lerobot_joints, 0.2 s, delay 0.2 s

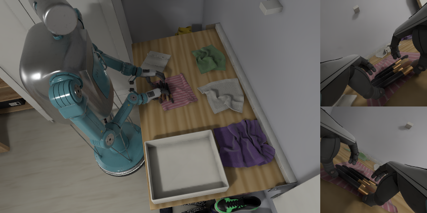R joints 9 15 -58 93 -47 -43 86, 410 4 813, 41 28 -87, 90 5 44, 55, tips 15 12 124, 21 82 125, 4 82 125. L joints -5 21 -36 102 -40 -29 73, 414 108 814, 42 -26 -87, -90 0 -44, 54, tips 15 -12 124, 21 -81 126, 4 -81 125. Torso joints 391. Base. Camera 372 -790 1915, 1 55 -84, 98 -18 -11
{"right_j1.pos": 9.2, "right_j2.pos": 15.1, "right_j3.pos": -58.3, "right_j4.pos": 93.1, "right_j5.pos": -47.3, "right_j6.pos": -43.4, "right_j7.pos": 86.4, "right_grip.pos": 58, "right_thumb_x.pos": 14.8, "right_thumb_y.pos": 11.6, "right_thumb_z.pos": 124.1, "right_index_x.pos": 21.1, "right_index_y.pos": 81.7, "right_index_z.pos": 125.2, "right_middle_x.pos": 3.7, "right_middle_y.pos": 81.9, "right_middle_z.pos": 125.4, "left_j1.pos": -5.2, "left_j2.pos": 21.4, "left_j3.pos": -35.8, "left_j4.pos": 101.6, "left_j5.pos": -39.6, "left_j6.pos": -28.8, "left_j7.pos": 73.3, "left_grip.pos": 57, "left_thumb_x.pos": 15.3, "left_thumb_y.pos": -12.0, "left_thumb_z.pos": 124.1, "left_index_x.pos": 21.4, "left_index_y.pos": -81.4, "left_index_z.pos": 125.6, "left_middle_x.pos": 3.6, "left_middle_y.pos": -81.3, "left_middle_z.pos": 125.4, "t1.pos": 390.5, "forward.pos": 0.0, "left.pos": 0.0, "turn_left.pos": 0.0}

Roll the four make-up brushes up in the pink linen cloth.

{"right_j1.pos": 10.0, "right_j2.pos": 14.7, "right_j3.pos": -58.2, "right_j4.pos": 92.3, "right_j5.pos": -46.6, "right_j6.pos": -43.1, "right_j7.pos": 86.1, "right_grip.pos": 57, "right_thumb_x.pos": 14.9, "right_thumb_y.pos": 11.9, "right_thumb_z.pos": 124.9, "right_index_x.pos": 21.1, "right_index_y.pos": 82.0, "right_index_z.pos": 125.0, "right_middle_x.pos": 3.8, "right_middle_y.pos": 82.1, "right_middle_z.pos": 125.4, "left_j1.pos": -4.3, "left_j2.pos": 21.3, "left_j3.pos": -36.0, "left_j4.pos": 101.0, "left_j5.pos": -38.7, "left_j6.pos": -28.9, "left_j7.pos": 72.9, "left_grip.pos": 57, "left_thumb_x.pos": 15.5, "left_thumb_y.pos": -11.6, "left_thumb_z.pos": 124.1, "left_index_x.pos": 21.3, "left_index_y.pos": -82.1, "left_index_z.pos": 125.6, "left_middle_x.pos": 3.6, "left_middle_y.pos": -81.5, "left_middle_z.pos": 125.4, "t1.pos": 390.1, "forward.pos": 0.0, "left.pos": 0.0, "turn_left.pos": 0.0}
